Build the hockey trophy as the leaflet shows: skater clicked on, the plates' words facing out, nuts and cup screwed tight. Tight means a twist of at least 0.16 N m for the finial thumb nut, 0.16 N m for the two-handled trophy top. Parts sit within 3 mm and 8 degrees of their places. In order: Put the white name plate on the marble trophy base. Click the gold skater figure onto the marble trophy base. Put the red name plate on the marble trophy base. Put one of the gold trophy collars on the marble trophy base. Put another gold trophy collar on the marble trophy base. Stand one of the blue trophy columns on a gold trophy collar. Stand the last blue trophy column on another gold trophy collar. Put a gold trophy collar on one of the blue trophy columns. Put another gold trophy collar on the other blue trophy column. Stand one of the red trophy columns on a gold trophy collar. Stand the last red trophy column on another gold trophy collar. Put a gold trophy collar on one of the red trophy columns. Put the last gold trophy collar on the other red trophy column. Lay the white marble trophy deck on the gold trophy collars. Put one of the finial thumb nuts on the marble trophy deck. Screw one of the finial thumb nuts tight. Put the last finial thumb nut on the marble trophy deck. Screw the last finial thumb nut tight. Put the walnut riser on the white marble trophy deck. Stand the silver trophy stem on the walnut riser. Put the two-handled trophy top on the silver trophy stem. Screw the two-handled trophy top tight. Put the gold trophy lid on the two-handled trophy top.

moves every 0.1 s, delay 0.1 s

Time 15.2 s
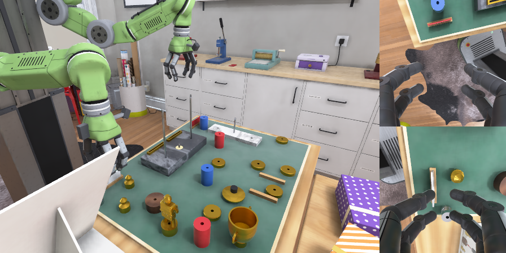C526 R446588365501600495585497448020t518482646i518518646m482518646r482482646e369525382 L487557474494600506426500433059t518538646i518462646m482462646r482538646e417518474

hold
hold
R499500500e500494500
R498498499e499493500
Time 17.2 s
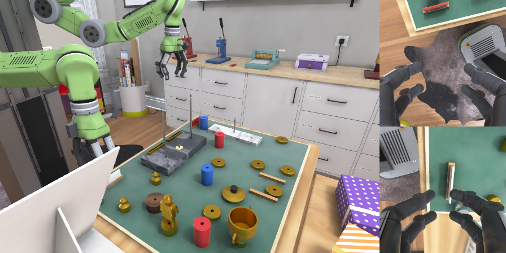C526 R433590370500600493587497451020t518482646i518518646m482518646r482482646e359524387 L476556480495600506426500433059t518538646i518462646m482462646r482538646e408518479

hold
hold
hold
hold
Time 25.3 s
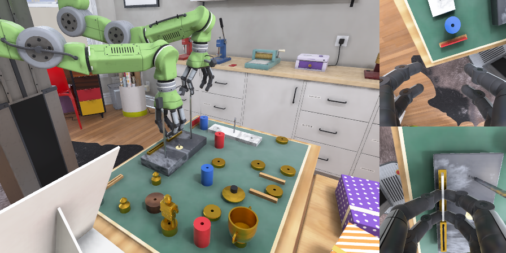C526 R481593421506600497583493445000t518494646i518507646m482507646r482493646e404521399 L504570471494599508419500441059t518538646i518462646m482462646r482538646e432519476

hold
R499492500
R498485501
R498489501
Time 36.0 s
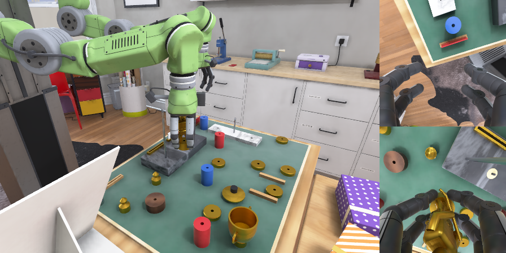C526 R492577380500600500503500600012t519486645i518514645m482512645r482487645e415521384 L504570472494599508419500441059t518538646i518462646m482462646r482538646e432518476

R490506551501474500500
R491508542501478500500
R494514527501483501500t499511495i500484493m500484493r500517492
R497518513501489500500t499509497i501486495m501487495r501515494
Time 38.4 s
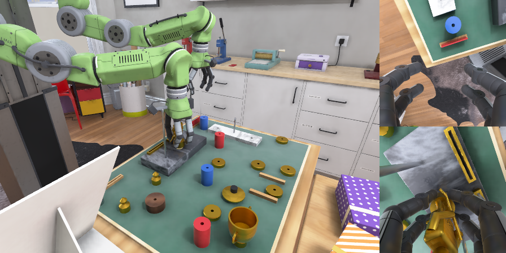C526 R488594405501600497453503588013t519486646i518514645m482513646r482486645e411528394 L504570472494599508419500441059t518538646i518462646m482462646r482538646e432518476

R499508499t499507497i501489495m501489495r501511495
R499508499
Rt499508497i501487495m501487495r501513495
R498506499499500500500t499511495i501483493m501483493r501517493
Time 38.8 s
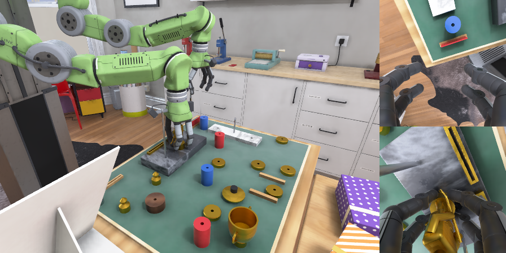C526 R488596406501600497453503588012t519486645i518514645m482513645r482486645e411529394 L504570472494599508419500441059t518538646i518462646m482462646r482538646e432518476

Rt499514494i501478491m501478490r501521490
Ri501478491m501478490r501522490
Rt499514494i501478490m501478490r501522490
R498502499i501479491m501479490r501521490
R498499499
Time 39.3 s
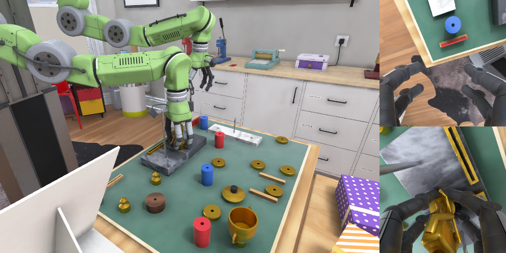C526 R488596406502600497453504588011t519486645i518514644m482512645r482487645e411529394 L504570472494599508419500441059t518538646i518462646m482462646r482538646e432518476

hold
hold
Ri501479491m501479491r501521491
Rt499512495i501482492m501482492r501518492
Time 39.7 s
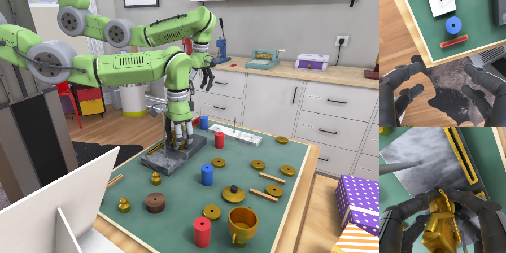C526 R488596406501600497453503588011t519486645i518514645m482512645r482487645e411529394 L505570472494599508419500441059t518538646i518462646m482462646r482538646e432518476

Rt499510496i501485494m501485494r501515494 L498499499t500497500i500503500m500503500r500497500
Rt500503499i500495498m500495498r500506498 L498496499501505498500t500492500i500508500m500508500r500492500
Rt500499500i500501500m500501500r500500499 L498493499501512496500t500488500i500512500m500512500r500488500
Ri500501500m500501500r500499500 L496500498499521493500t500488500i500512500m500512500r500488500
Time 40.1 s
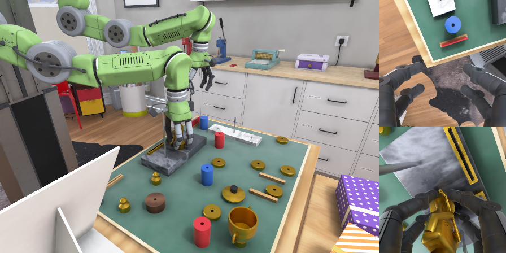C526 R488596406501600497453504588012t519486646i518514645m482513645r482486645e410529394 L504569472495599509417501444054t518535647i518465646m482465646r482535646e431518476

R499500499t500498500i500501500m500501500r500499500 L495511496497529490500t500488500i500512500m500512500r500488500
Rt500498500i500502500m500502500r500498500 L494522494496534488500t500498499i500503499m500503499r500497499
R499499499t500494500i500506500m500507500r500494500 L494528492494536487500t500490497i500514496m500514496r500486496
R499491499t500489500i500513501m500514500r500487500e501501499 L493531489495537487500t500497500i500503500m500503500r500497500e482514505
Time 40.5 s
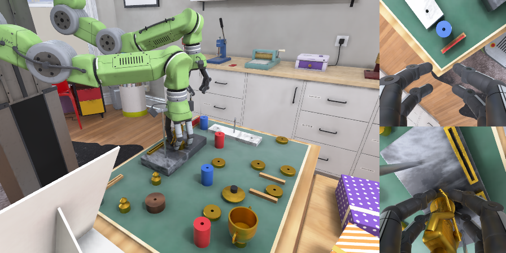C526 R488596406501600497453504588017t519483646i518516645m482515646r482484646e411529394 L504573470512599504403513480027t518521646i518478646m482478646r482522646e421527478

R499482499i500512501m500515500r500489501 L494532485497537488500i500502501m500502501r500498501
R499478500t500494501i500507501m500508501r500493501 L494532483498535487500t500498500i500504500m500504500r500496500
R499477500m500502501 L494531483498532488500t500488496i500517494m500518494r500483494
R499477500 L496526489498523492500t500499500i500502500m500502500r500498500
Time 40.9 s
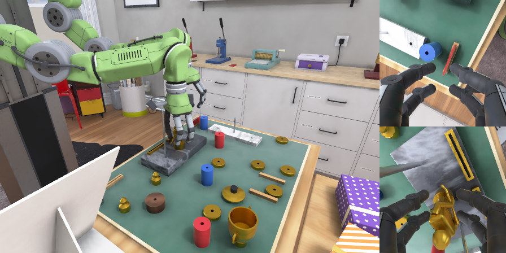C526 R488589405502600497453504588039t519473646i518528646m482529646r482473646e410528394 L502586463528595488410530532019t518517646i518483646m482483646r482517646e408535480

R499477500 L498521495498514496500t500504502i500495502m500494502r500505502
R499476500 L499513499i500490504r500510504
R499476499 Lm500494502
R499477499 L499500500500500499500
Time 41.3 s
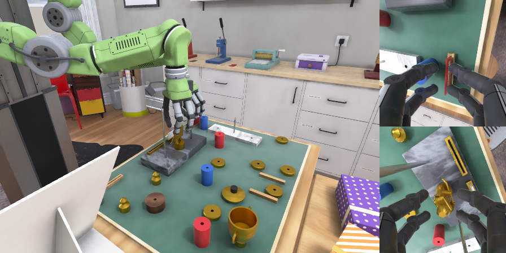C526 R488578405502600497453504588040t519472647i518528646m482528647r482472647e411525394 L501595460531593479423537552016t518517646i518484646m482484646r482516646e405538480

R499477499
R499477499501501500500
R500479495501503500500
R504488482501507500500
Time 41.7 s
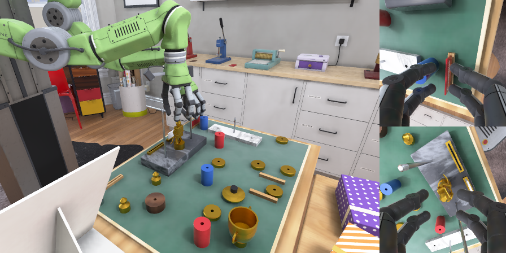C526 R488568405502600497454503589040t519472647i518528646m482528647r482472647e412520394 L501595460531593479423538552019t518518647i518483647m482482647r482518647e405538480

R508498467501511501500
R511507453500515501500
R511513445500516500500
R504518443501514498500
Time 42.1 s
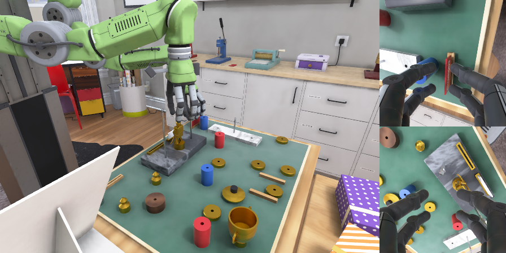C526 R491566392500600498468502595040t519472647i518528646m482528647r482472647e415518389 L501595460531593479423538552019t518518647i518483647m482482647r482518647e405538480

R494522444502510496500
R482524455502504494500
R474524466501499493500
R478521480500497495500 L498500500
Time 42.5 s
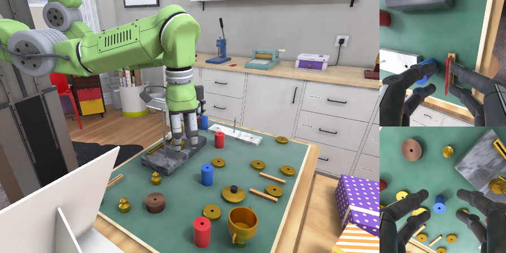C526 R491574369504600501483500598040t519472647i518528646m482528647r482472647e412523380 L502595460531593479423537552019t518518647i518483647m482482647r482518647e405538480

R487516490500498497500
R495509496
hold
hold
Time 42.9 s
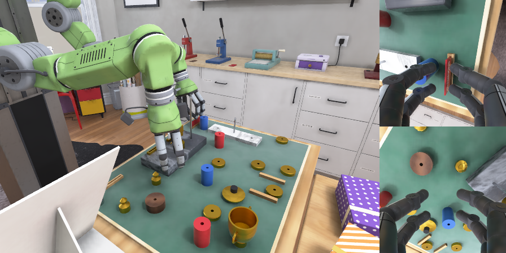C526 R485581363510600502480500598040t519472647i518528646m482528647r482472647e404528378 L501595460531593479423538552019t518518647i518483647m482482647r482518647e405538480

hold
hold
hold
L498501500
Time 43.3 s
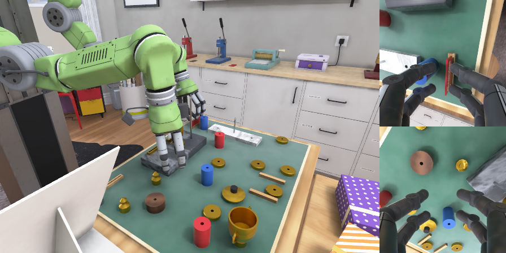C526 R485581363509600502480500598040t519472647i518528646m482528647r482472647e404528379 L501595460531593479423538552019t518518647i518483647m482482647r482518647e405538480

R499501501 L498501500
R499501501
hold
hold
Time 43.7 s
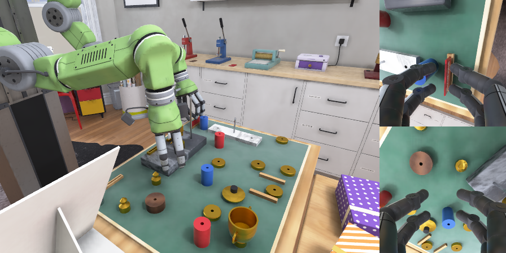C526 R485581363510600502480500598040t519472647i518528646m482528647r482472647e404529379 L501595460531593479423538552019t518518647i518483647m482482647r482518647e404538480

L500505501t500495500i500505500m500505500r500495500
L501509502
L501513501t500495500i500505500m500505500r500495500
L501514500499500500500t500495500i500505500m500506500r500495500
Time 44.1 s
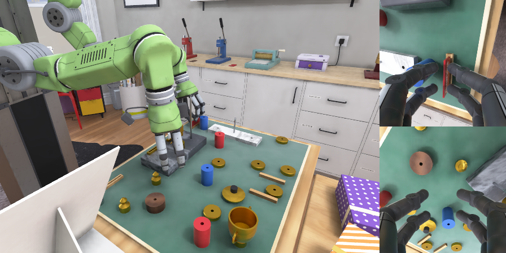C526 R485581363510600502480500598040t519472647i518528646m482528647r482472647e404529379 L502598460531593479423537552011t518513647i518486647m482486647r482514647e405538480

L500509500t500495500i500505500m500505500r500495500
Lt500495500i500505500m500506500r500494500
Li500506500m500506500r500494500
Lt500498499i500503499m500502499r500498499
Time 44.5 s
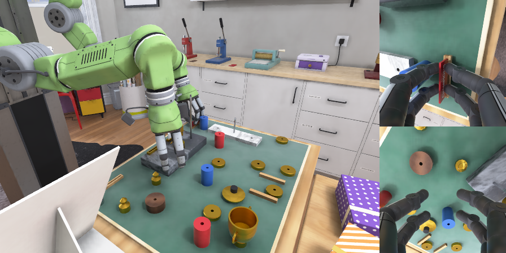C526 R485581363510600502480500598040t519472647i518528646m482528647r482472647e404529379 L502601461531593478423538552002t518509647i518490647m482491647r482509647e405539480

Lt500493496i500509495m500509495r500491495
L499500500t500488494i500516491m500516491r500483491
L500491500501500500500t500486493i500519490m500519490r500480489
L500481500501500501500r500481490
